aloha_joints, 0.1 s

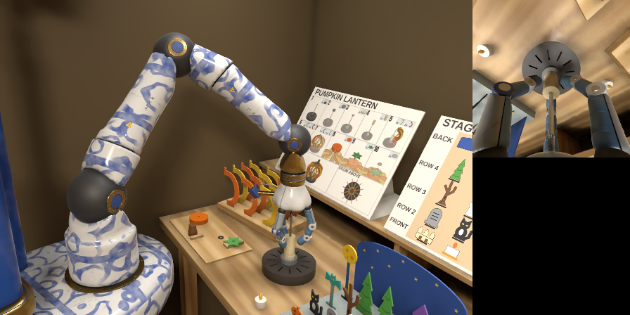R joints -9 37 -49 110 37 50 -57, 441 -211 93, 0 0 -100, 100 -4 0, 36, tips 0 -26 147, 22 13 147, -22 13 147. Torso joints 517. Base. Camera -342 -685 616, 73 60 -33, 64 -77 1
[-0.154, 0.654, -0.856, 1.912, 0.642, 0.873, -0.997, 0.25, 0.000, -0.026, 0.147, 0.022, 0.013, 0.147, -0.022, 0.013, 0.147, 0.517, 0.000, 0.000, 0.000]

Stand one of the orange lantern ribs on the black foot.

[-0.165, 0.637, -0.870, 1.907, 0.624, 0.891, -0.984, 0.26, 0.000, -0.026, 0.146, 0.022, 0.013, 0.147, -0.023, 0.014, 0.147, 0.517, 0.000, 0.000, 0.000]
